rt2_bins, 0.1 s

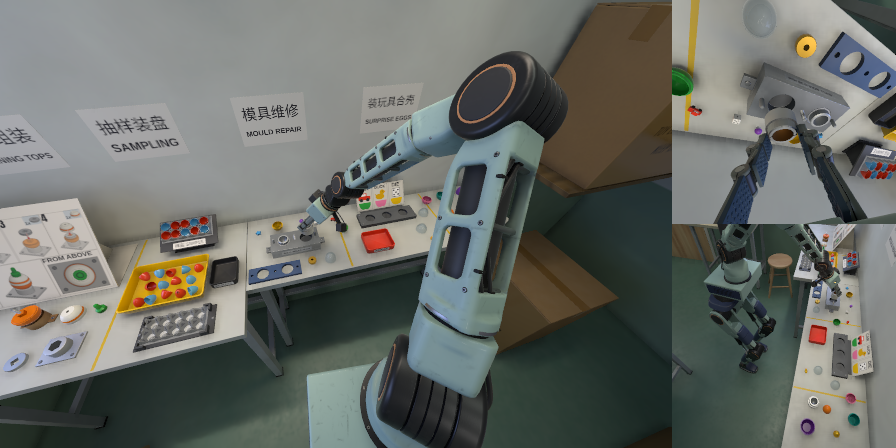R 570 142 918, 39 42 -82, -73 68 0, 39. Base. Head -9 46. Camera 0 123 1495, 69 -10 -72, -15 -99 0

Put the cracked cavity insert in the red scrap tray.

0 126 114 129 128 128 113 201 128 128 128 128 128
